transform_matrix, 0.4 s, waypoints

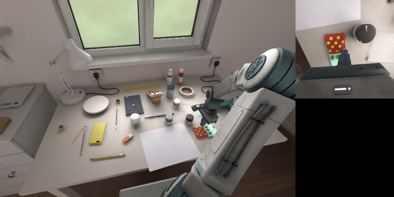R 403 -274 789, 0 0 -100, 100 0 0, 0. Base. Head -11 42. Camera 5 133 1420, 72 -14 -67, -20 -98 0
matrix: -0.002 1.000 0.000 0.403 1.000 0.002 0.000 -0.274 0.000 0.000 -1.000 0.789; gripper: 0.000
base: 0.000 0.000 0.000
head: -0.197 0.740

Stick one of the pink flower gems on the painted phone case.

matrix: -0.001 1.000 -0.001 0.443 1.000 0.001 0.001 -0.217 0.001 -0.001 -1.000 0.838; gripper: 0.010
